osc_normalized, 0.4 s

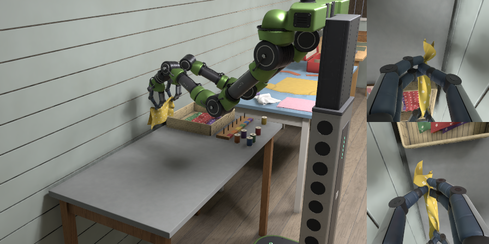R 759 -86 222, 14 0 -99, -99 0 -14, 0, tips 0 -6 146, 12 6 147, -12 5 147. L 760 80 223, 14 0 -99, 99 0 14, 0, tips 0 -10 138, 12 -16 145, -12 -9 143. Base. Camera -458 1764 897, 49 -80 -35, -85 -52 -1

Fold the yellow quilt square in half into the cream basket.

[0.000, 0.013, 0.001, 0.000, 0.000, 0.000, 1.00, 0.000, 0.000, 0.000, 0.000, 0.000, 0.000, 0.000, 0.000, 0.000, 0.000, 0.012, -0.001, 0.000, 0.000, 0.000, 1.00, 0.000, 0.000, 0.000, 0.000, 0.000, 0.000, 0.000, 0.000, 0.000, 0.000, -0.043, 0.000]
